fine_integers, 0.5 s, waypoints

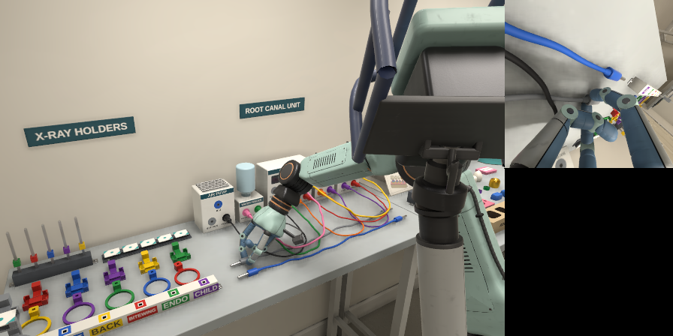R 468 249 12, 0 60 -80, -1 80 60, 20, tips 0 28 101, 13 3 145, -12 3 145. Base. Camera -197 583 553, 83 -44 -36, -47 -88 -2
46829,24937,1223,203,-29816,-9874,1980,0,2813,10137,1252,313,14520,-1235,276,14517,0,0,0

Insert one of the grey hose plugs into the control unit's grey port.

46483,28526,4223,61,-29774,-10022,476,0,2884,10204,-625,-180,13456,565,-114,13622,-49,-65,-4
